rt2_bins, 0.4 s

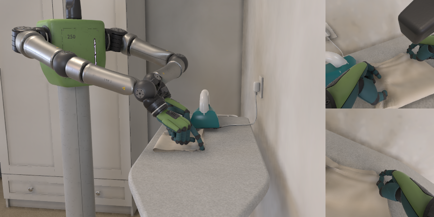R 771 13 884, -1 14 -99, 92 38 5, 0, tips 33 78 94, 29 110 122, 6 40 64, -10 37 59, -22 38 54. L 647 105 897, 26 -25 -93, -70 -72 0, 23, tips 15 -20 124, 15 -73 126, 7 -44 74, -10 -40 66, -21 -39 60. Camera 1581 -724 1219, -76 62 -18, 63 78 -1

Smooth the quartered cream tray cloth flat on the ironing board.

0 126 124 128 128 128 128 255 128 128 128 129 128 128 128 128 128 128 128 128 128 128 128 124 124 128 128 128 128 193 128 128 128 128 128 128 128 128 128 128 128 128 128 128 128
